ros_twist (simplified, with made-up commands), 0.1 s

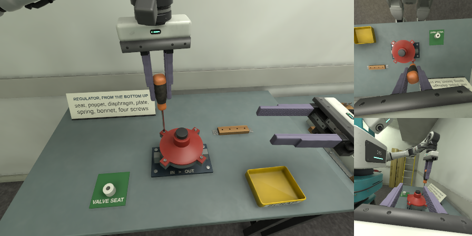R 374 -201 240, 0 100 0, 100 0 0, 70. L 470 41 248, 1 0 -100, -18 98 0, 29. Base. Head 0 46. Camera 150 0 489, 70 0 -72, 0 -100 0

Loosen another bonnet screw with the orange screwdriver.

right_twist: {linear: {x: 0.000, y: 0.000, z: 0.000}, angular: {x: 0.00, y: 0.00, z: 0.00}}
right_gripper: {position: 0.070}
left_twist: {linear: {x: -0.001, y: 0.004, z: 0.000}, angular: {x: 0.00, y: 0.03, z: 2.19}}
left_gripper: {position: 0.000}
cmd_vel: {linear: {x: 0.000, y: 0.000}, angular: {z: 0.00}}
head: {pan: 0.00, tilt: 0.00}
